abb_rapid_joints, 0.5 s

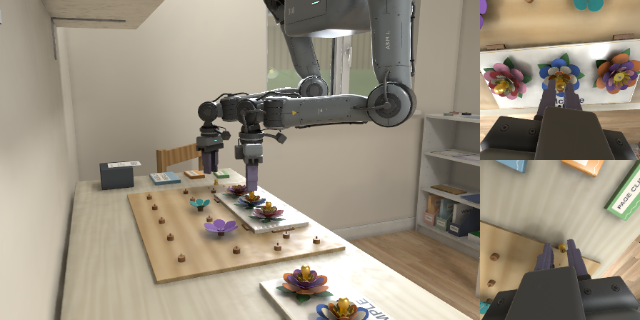R joints -23 -9 20 109 2 -84 33, 266 -339 60, 0 0 -100, -83 -56 0, 26. L joints -8 9 -50 103 -1 -91 36, 245 -1 83, 0 0 -100, -26 -97 0, 17. Torso joints 714. Base. Camera 657 1015 381, -34 -92 -20, -94 35 -1
T_ROB_R: MoveAbsJ [-22.8,-8.9,19.9,108.7,1.7,-84.5,32.8], vmax, fine, tool0;
T_ROB_R: g_MoveTo 25.9;
T_ROB_L: MoveAbsJ [-7.6,9.4,-49.9,102.7,-0.6,-90.7,36.1], vmax, fine, tool0;
T_ROB_L: g_MoveTo 17.4;
Set_torso [714.5];
Set_base [0.0,0.0,0.0];

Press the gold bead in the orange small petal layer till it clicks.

T_ROB_R: MoveAbsJ [-22.8,-8.9,19.9,108.5,1.7,-84.3,32.8], vmax, fine, tool0;
T_ROB_L: MoveAbsJ [-7.4,9.3,-50.0,100.3,-0.5,-88.4,36.2], vmax, fine, tool0;
T_ROB_L: g_MoveTo 24.0;
Set_base [-0.1,0.2,0.0];
